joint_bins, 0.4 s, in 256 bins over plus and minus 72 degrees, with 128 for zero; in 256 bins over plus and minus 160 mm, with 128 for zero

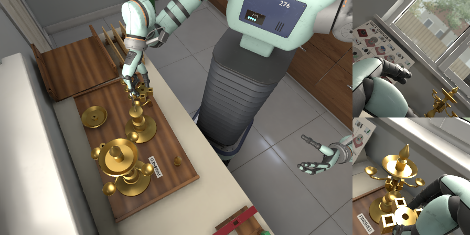R joints 44 30 1 111 83 -126 90, 535 -208 325, 6 40 -91, 99 -16 -1, 14, tips 13 20 105, 12 57 105, 5 37 53. L joints -2 74 -25 106 20 42 107, 415 292 249, 17 -98 9, -98 -18 -9, 81, tips 13 10 103, 18 -89 104, 3 -89 105. Torso joints 285. Camera 807 71 829, -43 -24 -87, -53 85 2

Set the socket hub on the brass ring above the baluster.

125 130 142 115 139 133 95 0 129 129 127 128 128 128 128 129 127 128 128 128 128 128 128 128 255 128 128 128 128 128 128 128 128 128 128
